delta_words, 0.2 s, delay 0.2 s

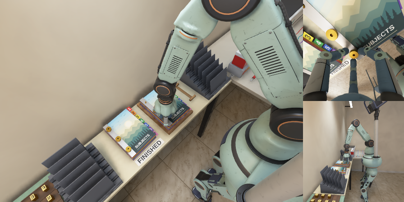R 17 729 407, -1 100 0, 86 1 -51, 28, tips 0 -22 147, 19 11 147, -19 11 147. Base. Camera 803, -5 82 57, 100 6 0

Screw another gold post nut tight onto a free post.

R right 0 close 23t500507498i494497498m508496498 B500500500
